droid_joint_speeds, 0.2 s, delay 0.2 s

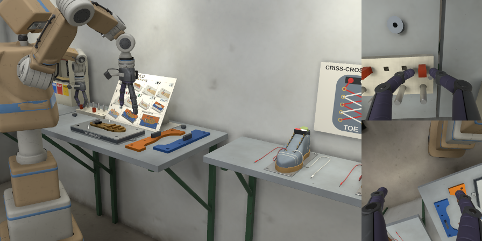R joints -19 145 28 120 -56 40 66, 327 -343 255, 0 0 -100, 0 100 0, 126, tips 0 -74 146, 0 74 147. L joints 102 59 -131 50 -68 24 18, 373 625 48, 0 1 -100, -41 91 0, 27, tips 0 22 146, 0 -22 146. Torso joints 527. Base. Camera -139 -1639 593, 45 85 -28, 88 -47 0

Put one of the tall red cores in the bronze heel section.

[0.00, 0.00, 0.00, 0.00, 0.00, 0.00, 0.00, 0.00, 0.000, 0.000, 0.000, 0.000, 0.000, 0.000, 0.00, 0.00, 0.00, 0.00, 0.00, 0.00, 0.00, 0.86, 0.000, -0.013, 0.000, 0.000, 0.012, 0.000, 0.000, 0.000, 0.000, 0.00]
